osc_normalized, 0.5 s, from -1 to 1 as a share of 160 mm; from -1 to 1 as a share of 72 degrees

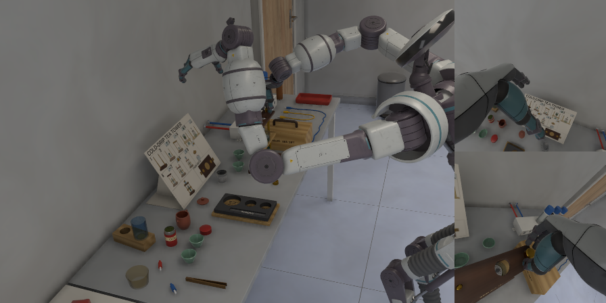R 855 51 275, 0 0 -100, 91 -40 0, 36, tips 22 32 153, 35 88 155, 9 88 155. L 756 507 602, 54 -34 -77, -53 -85 0, 119, tips 21 14 152, 30 -130 154, 6 -130 154. Base. Camera -613 1603 1189, 67 -58 -47, -69 -72 -8

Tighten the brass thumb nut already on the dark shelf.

[-0.001, -0.003, 0.004, 0.000, 0.000, 0.000, 0.74, 0.002, 0.062, -0.011, -0.002, -0.030, -0.006, 0.000, -0.026, -0.006, 0.000, 0.000, 0.000, 0.000, 0.000, 0.000, -1.00, 0.000, 0.000, 0.000, 0.000, 0.000, 0.000, 0.000, 0.000, 0.000, -0.001, -0.001, -0.001]
